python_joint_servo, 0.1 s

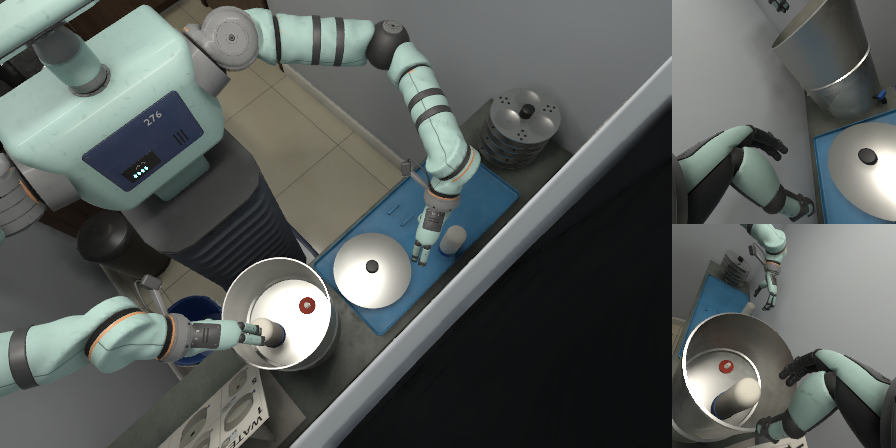R joints 113 68 -108 122 96 -40 47, 427 -104 348, 0 -1 -100, 70 72 0, 54, tips 13 6 104, 18 72 106, 3 72 105. L joints 49 65 -45 88 117 -69 -16, 515 274 232, 0 -1 -100, -53 85 0, 60, tips 13 -3 105, 18 -76 106, 3 -76 105. Torso joints 371. Base. Camera 611 15 989, -31 20 -93, 68 73 -7
right.servo_j([1.980, 1.190, -1.876, 2.132, 1.667, -0.690, 0.813])
right.gripper.move(0.054)
right.move_thumb(0.013, 0.006, 0.104)
right.move_index(0.018, 0.072, 0.106)
right.move_middle(0.003, 0.072, 0.105)
left.servo_j([0.857, 1.132, -0.792, 1.528, 2.050, -1.206, -0.288])
left.gripper.move(0.060)
left.move_thumb(0.013, -0.003, 0.105)
left.move_index(0.018, -0.076, 0.106)
left.move_middle(0.003, -0.076, 0.105)
torso.move(0.371)
base.move(0.000, 0.000, 0.000)

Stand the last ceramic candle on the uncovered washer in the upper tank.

right.servo_j([2.002, 1.100, -1.895, 2.159, 1.457, -0.766, 1.250])
right.move_index(0.018, 0.073, 0.106)
right.move_middle(0.003, 0.073, 0.105)
left.servo_j([0.817, 1.093, -0.759, 1.344, 2.136, -1.270, -0.510])
left.gripper.move(0.061)
